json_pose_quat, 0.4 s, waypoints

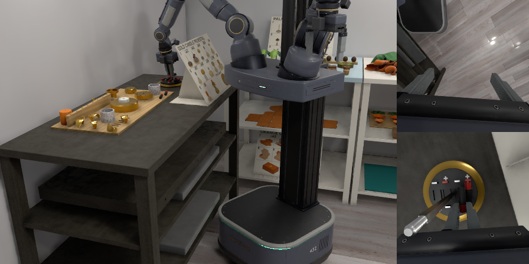R 165 -621 67, -21 -6 -98, -28 96 0, 13. L 311 439 329, 0 0 -100, 9 100 0, 110. Base. Camera 1411 1241 581, -57 -74 -35, -79 61 -3
{"right": {"position": [0.165, -0.621, 0.067], "rotation": [0.108, 0.141, -0.984, 0.014], "gripper": 0.013}, "left": {"position": [0.311, 0.439, 0.329], "rotation": [0.002, -0.046, -0.999, 0.001], "gripper": 0.110}, "base": [0.000, 0.000, 0.000]}

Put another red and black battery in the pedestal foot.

{"right": {"position": [0.158, -0.632, 0.060], "rotation": [0.109, 0.141, -0.984, 0.015], "gripper": 0.007}, "left": {"position": [0.311, 0.439, 0.328]}}
